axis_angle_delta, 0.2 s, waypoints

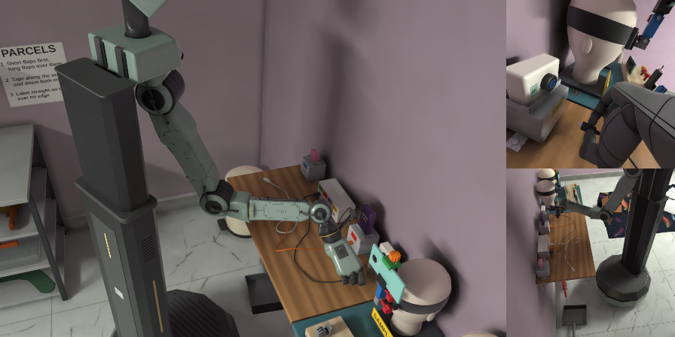R 350 -585 28, 25 -19 -95, -52 -85 3, 3, tips 23 39 128, 25 68 131, 8 54 76, -13 51 67. Base. Camera -644 -1002 1244, 60 53 -60, 67 -74 2

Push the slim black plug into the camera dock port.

position: 0.3 -0.3 -0.1; rotation: -0.16 -0.61 0.78 0.8; gripper: 0.0; thumb: 0.1 0.6 -0.2; index: 0.1 -0.7 -0.3; middle: 0.0 0.0 0.0; ring: 0.0 0.0 0.0
base: 0.0 0.0 0.0
